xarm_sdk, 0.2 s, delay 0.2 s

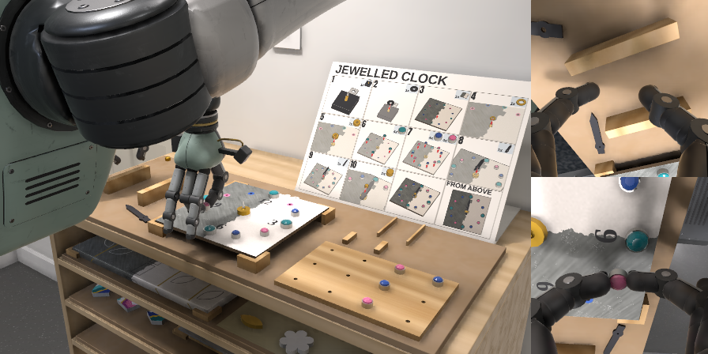R 416 21 69, 0 0 -100, -99 -17 0, 11, tips 0 -16 128, 23 79 145, 0 13 130, -23 78 145. L 494 314 91, 0 0 -100, 91 -42 0, 33, tips 0 26 145, 23 -101 131, 0 -25 147, -23 -102 129. Base. Camera -210 -577 465, 75 56 -36, 59 -80 -1
right.set_servo_cartesian([415.8, 21.4, 69.2, -179.8, -0.2, -80.5])
right.set_gripper_position(74)
right.move_thumb(0.0, -16.1, 128.4)
right.move_index(23.0, 79.3, 145.1)
right.move_middle(0.0, 12.6, 129.9)
right.move_ring(-23.0, 78.2, 145.1)
left.set_servo_cartesian([494.1, 314.0, 91.0, 179.9, 0.2, 65.0])
left.set_gripper_position(225)
left.move_thumb(0.0, 26.1, 145.4)
left.move_index(23.0, -100.6, 131.0)
left.move_middle(0.0, -24.9, 146.6)
left.move_ring(-23.0, -102.4, 129.3)
base.move(0.0, 0.0, 0.0)

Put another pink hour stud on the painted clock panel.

right.set_servo_cartesian([413.6, 47.8, 49.7, -179.7, 0.2, -80.4])
right.set_gripper_position(0)
right.move_thumb(0.0, -11.7, 126.1)
right.move_index(23.0, 79.2, 145.2)
right.move_middle(0.0, 6.0, 126.8)
right.move_ring(-23.0, 78.5, 145.0)
left.set_servo_cartesian([494.3, 313.0, 91.3, 180.0, 0.1, 65.0])
left.set_gripper_position(223)
left.move_thumb(0.0, 26.6, 145.3)
left.move_index(23.0, -103.5, 128.1)
left.move_middle(0.0, -25.4, 146.6)
left.move_ring(-23.0, -103.0, 129.4)
